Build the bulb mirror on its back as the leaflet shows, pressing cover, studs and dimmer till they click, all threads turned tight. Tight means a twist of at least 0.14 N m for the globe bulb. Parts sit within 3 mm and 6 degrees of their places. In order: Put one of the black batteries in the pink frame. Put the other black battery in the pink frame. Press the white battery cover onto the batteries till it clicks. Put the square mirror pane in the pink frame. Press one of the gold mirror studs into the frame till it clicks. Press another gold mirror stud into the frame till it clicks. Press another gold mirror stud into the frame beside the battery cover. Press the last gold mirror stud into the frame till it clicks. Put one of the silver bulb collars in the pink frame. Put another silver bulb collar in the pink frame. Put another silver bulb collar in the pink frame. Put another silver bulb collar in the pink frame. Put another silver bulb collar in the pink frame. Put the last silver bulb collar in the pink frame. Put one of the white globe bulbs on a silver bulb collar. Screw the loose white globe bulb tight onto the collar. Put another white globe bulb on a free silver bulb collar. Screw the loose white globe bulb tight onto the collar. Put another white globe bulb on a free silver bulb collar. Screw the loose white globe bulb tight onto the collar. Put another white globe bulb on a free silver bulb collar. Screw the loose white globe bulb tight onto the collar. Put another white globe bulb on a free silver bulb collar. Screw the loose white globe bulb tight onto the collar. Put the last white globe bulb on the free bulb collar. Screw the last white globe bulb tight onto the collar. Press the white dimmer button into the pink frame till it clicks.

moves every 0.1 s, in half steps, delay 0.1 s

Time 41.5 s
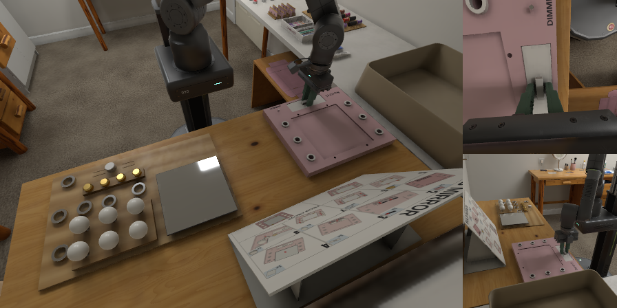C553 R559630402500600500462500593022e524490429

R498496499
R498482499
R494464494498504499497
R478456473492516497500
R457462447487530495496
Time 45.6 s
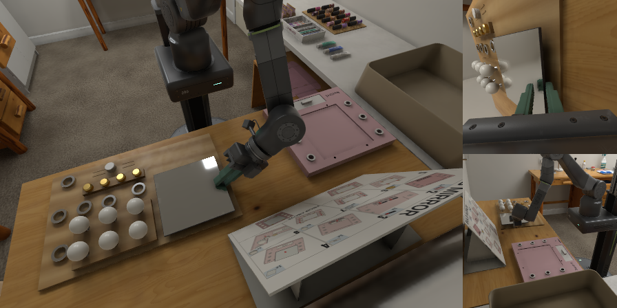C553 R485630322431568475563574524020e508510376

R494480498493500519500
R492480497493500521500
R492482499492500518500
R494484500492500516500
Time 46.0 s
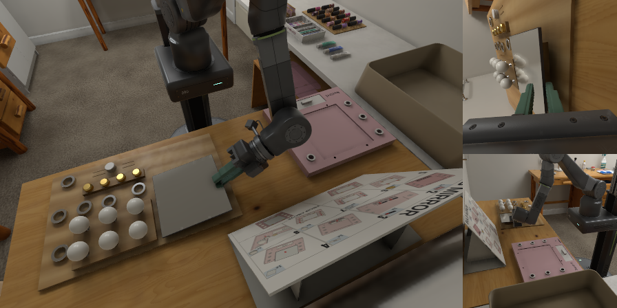C553 R483627322422555471552583519020e511513376

R494482500495500515500
R494482500495500513500
R492482497496500511500
R492482499496500511500
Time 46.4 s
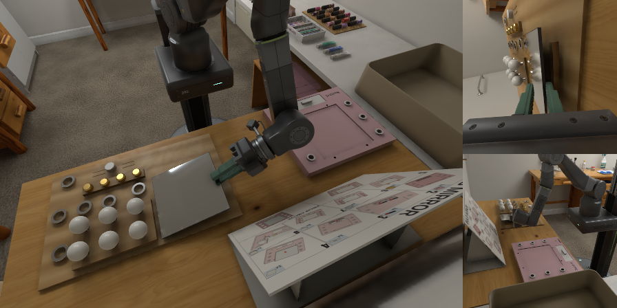C553 R482623321416545469543589516020e512515376

R492480499496500511500
R494478500494500511500
hold
R497496501499500502500
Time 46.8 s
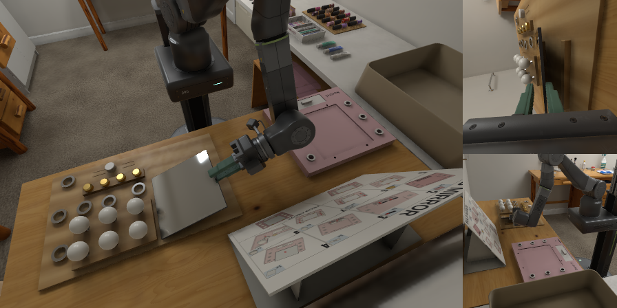C553 R481619321413538468536593513020e513516376

hold
R498498499500500500480
hold
R499498502
hold
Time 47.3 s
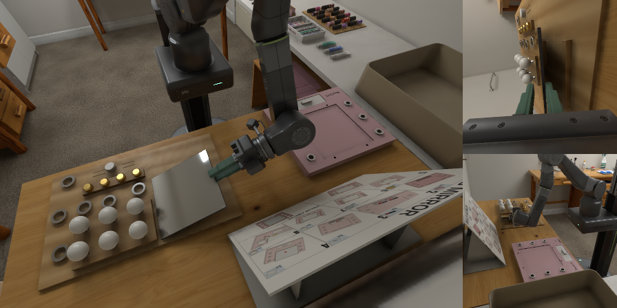C553 R481619321413537468535593513007e513516376

hold
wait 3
R496490501501500496500
R494482500503500491500
R492472499505500487500
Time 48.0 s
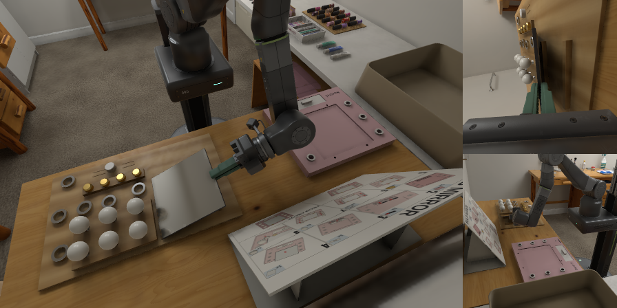C553 R481618321413538468536592513004e512515376

R490464499506500483500
R487450495507500479500
R484436497508500477500
R484426497510498476500
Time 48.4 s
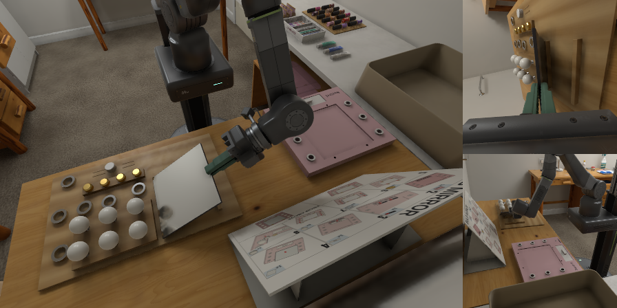C553 R479611320420552470549586518004e505503381

R487422500511496474500
R506430515510490478500
R525442532505482485500
R541462546503474491500
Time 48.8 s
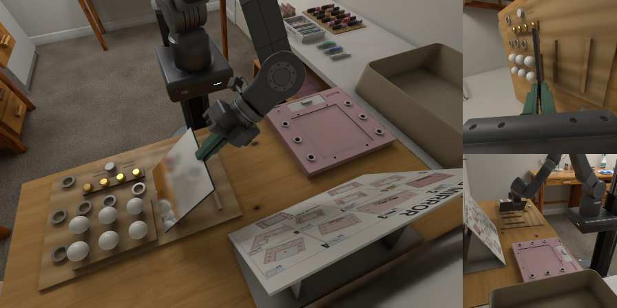C553 R477595321433569472563573527004e493487392

R552476552504470495500
R556484553503470499500
R558488554503470499500
R556490551501470498500
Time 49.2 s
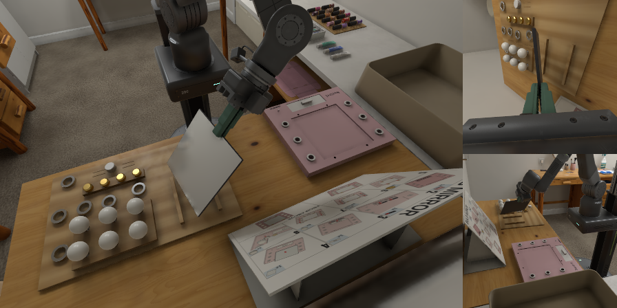C553 R488589331444573460559569542004e491478406

R556492551501470498500
R557496549502470501500
R558496547500470500500
R558498546500470500500
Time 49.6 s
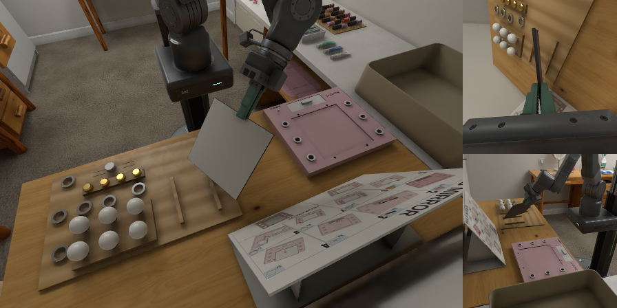C553 R502588342455574449548567556004e492474417

R558498546500470500500
R558498547500470500500
R558498547500470500500
R558498547500468500500
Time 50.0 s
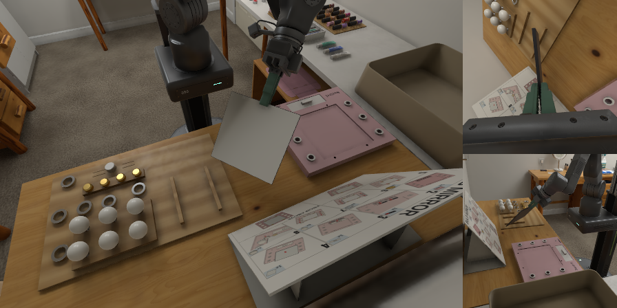C553 R515588352468574441534567566004e492472424

R558498547500468500500
R558498547500470500500
R558498546500470500500
R555498544497470501500
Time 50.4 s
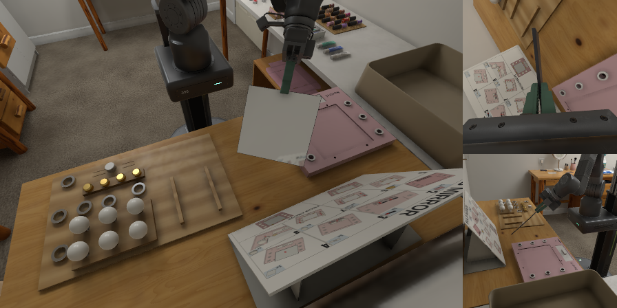C553 R529588363484574435518567572004e493471431

R553498542498470499500
R552496539498470499500
R549494536498470499500
R544494532498470499500
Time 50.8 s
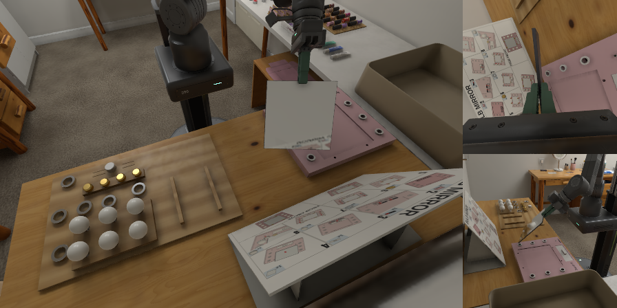C553 R541587372499574432500568574004e494471435

R543494530498468499500
R541494527496468501500
R542494525496470499500
R542496525497472497500
